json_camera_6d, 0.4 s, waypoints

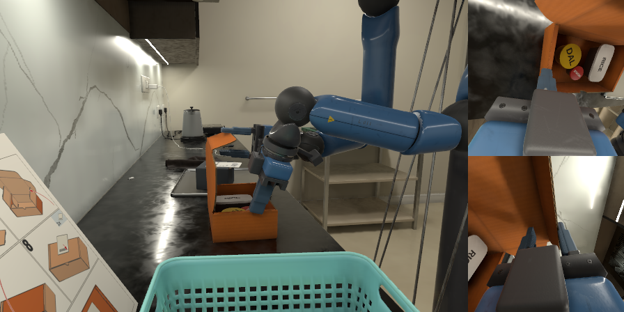R -22 -37 803, -99 -5 -13, 7 -98 -17, 46. L 49 107 670, -29 88 37, -9 -41 91, 0. Base. Camera 1167, -1 -98 -18
{"right": {"position": [-0.022, -0.037, 0.803], "rotation": [0.120, 0.181, -0.976, 0.074, -0.982, -0.173], "gripper": 0.046}, "left": {"position": [0.049, 0.107, 0.670], "rotation": [-0.953, -0.228, -0.197, -0.090, -0.409, 0.908], "gripper": 0.000}, "base": [0.000, 0.000, 0.000]}

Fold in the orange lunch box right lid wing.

{"right": {"position": [-0.021, -0.049, 0.800], "rotation": [0.121, 0.186, -0.975, -0.168, -0.964, -0.204], "gripper": 0.046}, "left": {"position": [0.050, 0.111, 0.671], "rotation": [-0.956, -0.223, -0.193, -0.092, -0.398, 0.913], "gripper": 0.000}, "base": [0.000, 0.000, 0.001]}
